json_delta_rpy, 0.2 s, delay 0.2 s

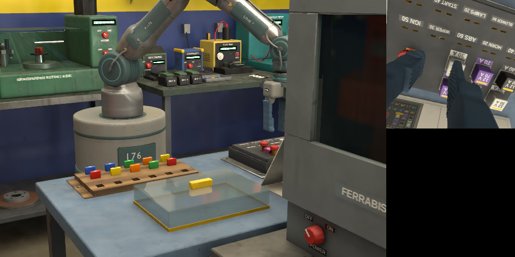R 545 328 109, 0 -1 -100, 1 100 -1, 36. Base. Camera 1811 -701 499, -85 48 -24, 49 87 0

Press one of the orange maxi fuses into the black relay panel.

{"arm": {"position": {"x": -18.5, "y": -50.5, "z": -1.3}}}
